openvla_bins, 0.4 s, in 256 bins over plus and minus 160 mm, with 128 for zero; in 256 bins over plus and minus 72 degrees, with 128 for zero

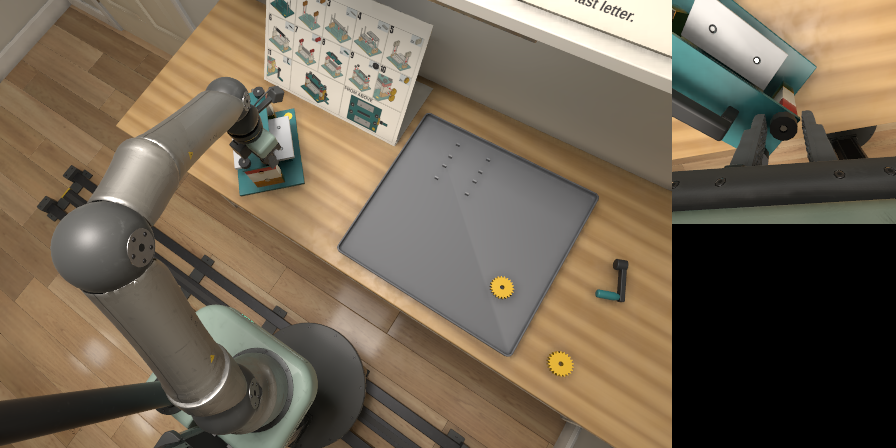R -157 -150 933, 14 29 95, 75 59 -29, 35. Base. Camera 958, -14 -29 -95

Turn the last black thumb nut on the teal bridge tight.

128 128 128 116 102 44 80 128 128 128
